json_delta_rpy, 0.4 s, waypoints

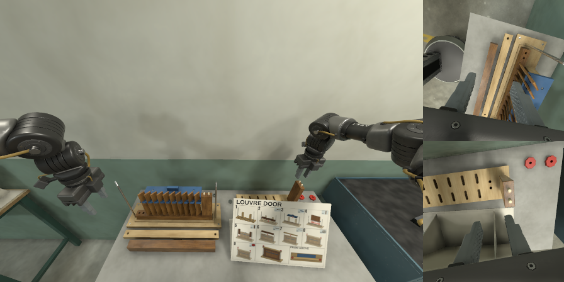R 571 -509 298, 0 1 -100, -1 -100 -1, 34. L 460 350 384, 0 0 -100, 100 -9 0, 52. Base. Camera 138 -10 835, 82 -9 -56, -11 -99 0

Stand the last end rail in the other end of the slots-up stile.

{"right": {"position": {"x": 2.2, "y": -36.4, "z": -40.0}, "rotation": {"roll": -0.5, "pitch": -0.4, "yaw": -5.9}}, "left": {"position": {"x": 0.5, "y": -0.2, "z": -0.7}, "rotation": {"roll": 0.0, "pitch": -0.4, "yaw": 0.0}}}
